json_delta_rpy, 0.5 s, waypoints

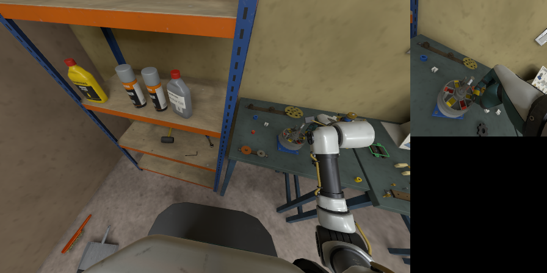R 531 -379 138, 27 1 -96, 91 -34 25, 4, tips 15 30 125, 16 54 126, 6 45 62, -10 43 56, -22 42 51. Base. Head 9 51. Camera 80 7 604, 60 10 -79, 15 -99 -1

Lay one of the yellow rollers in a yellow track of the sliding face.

{"arm": {"position": {"x": 11.2, "y": -1.0, "z": -37.8}, "rotation": {"roll": -2.8, "pitch": -0.9, "yaw": 9.4}, "grip": 0.00, "thumb": {"thumb_x": 1.6, "thumb_y": 12.3, "thumb_z": -3.1}, "index": {"index_x": 2.2, "index_y": -13.5, "index_z": -4.7}, "middle": {"middle_x": 0.0, "middle_y": 0.0, "middle_z": -0.1}, "ring": {"ring_x": -0.1, "ring_y": 0.3, "ring_z": -0.2}, "little": {"little_x": 0.4, "little_y": 0.0, "little_z": 0.0}}}
